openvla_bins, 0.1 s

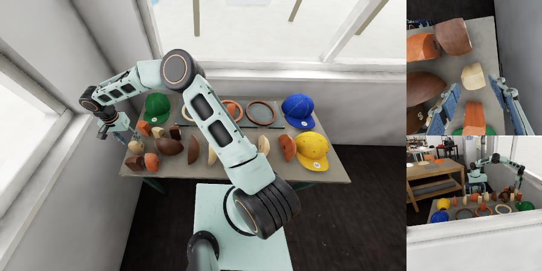R -377 24 706, 0 54 84, -100 7 -5, 62. Base. Camera 731, 0 -53 -85

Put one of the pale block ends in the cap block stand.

128 134 138 127 128 128 115 128 128 128
